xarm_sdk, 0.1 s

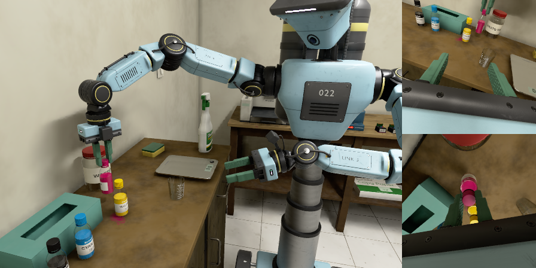R 395 -654 145, 0 0 -100, -87 50 0, 22. L 368 -271 141, 21 -94 -26, -98 -21 -1, 72. Camera 1060 -183 500, -91 -23 -33, -24 97 0
right.set_servo_cartesian([394.9, -654.1, 144.8, -179.9, 0.0, -120.0])
right.set_gripper_position(172)
left.set_servo_cartesian([367.6, -270.6, 140.7, -178.7, -74.9, -78.9])
left.set_gripper_position(558)

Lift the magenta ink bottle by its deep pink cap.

right.set_servo_cartesian([381.2, -607.0, 150.8, -180.2, 0.2, -120.0])
right.set_gripper_position(0)
left.set_servo_cartesian([367.7, -270.5, 140.5, -178.7, -74.9, -78.8])
